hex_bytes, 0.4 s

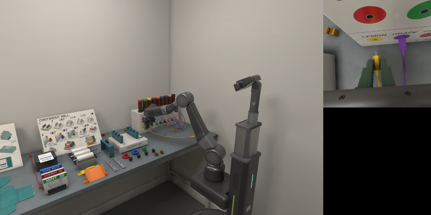R -141 662 1689, -28 89 36, 79 0 62, 12. Base. Camera 732, 0 27 96, 100 1 0

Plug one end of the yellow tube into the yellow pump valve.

94C80589E800800800FFF800800800
